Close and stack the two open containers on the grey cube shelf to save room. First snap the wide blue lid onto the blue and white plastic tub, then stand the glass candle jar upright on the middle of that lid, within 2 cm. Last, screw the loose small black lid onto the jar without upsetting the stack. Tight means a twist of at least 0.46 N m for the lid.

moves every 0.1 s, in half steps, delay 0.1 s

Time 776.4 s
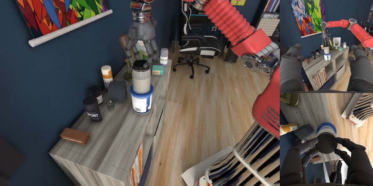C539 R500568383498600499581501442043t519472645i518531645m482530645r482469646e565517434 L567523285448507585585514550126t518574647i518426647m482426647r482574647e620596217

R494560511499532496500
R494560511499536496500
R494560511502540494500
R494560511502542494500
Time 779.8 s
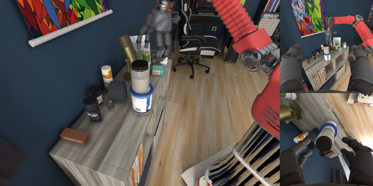C539 R512559384471596506560523423084t518450647i518550646m482550647r482450647e582511445 L566524285449507585585514550126t518574647i518426647m482426647r482574647e621595217

R564492505516450533500
R561492506516452533500e533552564
R559494505515454530500
R551494505513460525500
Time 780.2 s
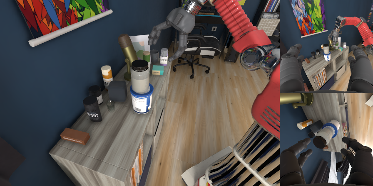C539 R522557385450586503573544448084t518450647i518550646m482550647r482450647e589518456 L566524285449507585585514550126t518574647i518426647m482426647r482574647e621595217

R543494504509468522500
R529494501508478515500
R518498502506486508500
R510498501503492503500
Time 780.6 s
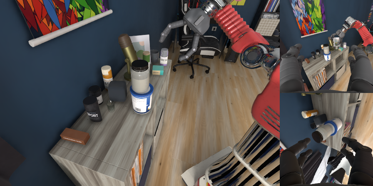C539 R531556385436577495574560470084t518450647i518550646m482550647r482450647e592529464 L566524285449507585585514550126t518574647i518426647m482426647r482574647e621595217

hold
R502498501500500500500
hold
hold
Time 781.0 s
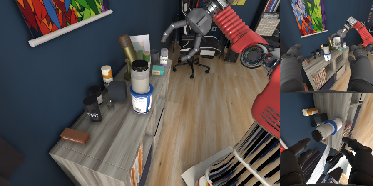C539 R532556385435576494574561473084t518450647i518550646m482550647r482450647e592531465 L566524285448507585585514550126t518574647i518426647m482426647r482574647e621595217

hold
hold
hold
hold
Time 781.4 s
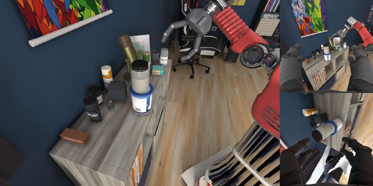C539 R532556385435576494574561473084t518450647i518550646m482550647r482450647e592531465 L566524285448507585585514550126t518574647i518426647m482426647r482574647e621595217

hold
hold
hold
hold
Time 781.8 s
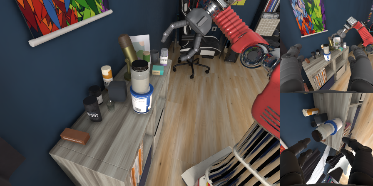C539 R532556385435576494574561473084t518450647i518550646m482550647r482450647e592531465 L566524285448507585585514550126t518574647i518426647m482426647r482574647e621595217

done
